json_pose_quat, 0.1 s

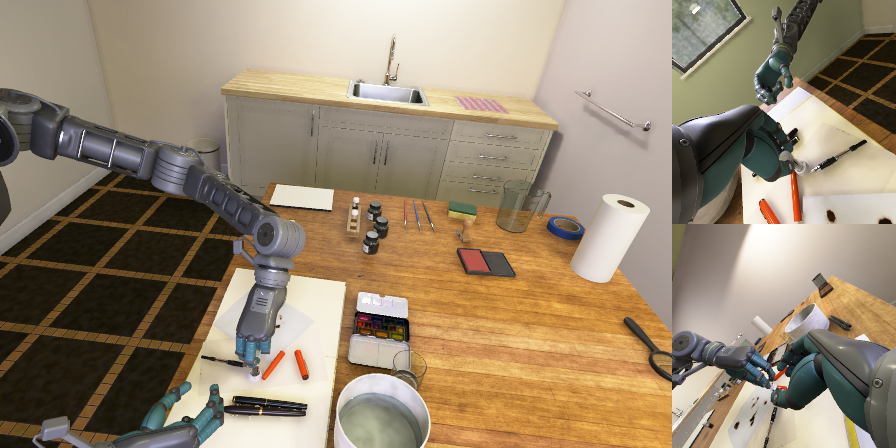R 509 -150 1008, 17 97 -19, 98 -17 -1, 31, tips 15 24 125, 24 70 126, 6 69 125, -10 40 66. L 575 -38 977, 0 -1 -100, 17 98 -1, 11, tips 15 -33 124, 24 -58 125, 5 -61 125, -10 -43 55. Base. Camera 685 -546 1594, 3 85 -53, 100 2 8
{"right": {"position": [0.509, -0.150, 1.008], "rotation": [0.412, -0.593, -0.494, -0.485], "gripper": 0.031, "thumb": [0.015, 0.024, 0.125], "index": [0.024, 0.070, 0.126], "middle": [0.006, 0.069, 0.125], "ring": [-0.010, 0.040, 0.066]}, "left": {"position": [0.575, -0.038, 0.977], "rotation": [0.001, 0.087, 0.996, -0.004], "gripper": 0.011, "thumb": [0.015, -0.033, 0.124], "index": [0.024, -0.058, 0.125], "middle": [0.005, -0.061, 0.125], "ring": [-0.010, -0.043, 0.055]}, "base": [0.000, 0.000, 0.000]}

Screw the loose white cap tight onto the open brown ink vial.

{"right": {"position": [0.510, -0.143, 1.010], "rotation": [0.417, -0.588, -0.490, -0.490], "thumb": [0.015, 0.024, 0.124], "index": [0.024, 0.069, 0.125], "middle": [0.006, 0.069, 0.126]}, "left": {"position": [0.575, -0.036, 0.992], "rotation": [0.001, 0.014, 1.000, -0.004], "gripper": 0.000, "thumb": [0.017, -0.047, 0.119], "index": [0.023, -0.051, 0.122], "middle": [0.006, -0.055, 0.123], "ring": [-0.010, -0.043, 0.056]}}
